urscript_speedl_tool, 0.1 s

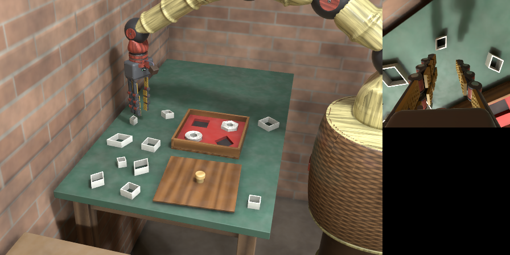R -161 725 1408, 1 100 0, 69 -1 73, 36. Base. Camera 1601, 1 50 87, 100 -2 0

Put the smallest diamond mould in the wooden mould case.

speedl(in_tool([0.091, -0.023, 0.028, -0.01, -0.01, 0.17]), a=5)
rq_move(186)
set_base([0.000, 0.000, 0.00])
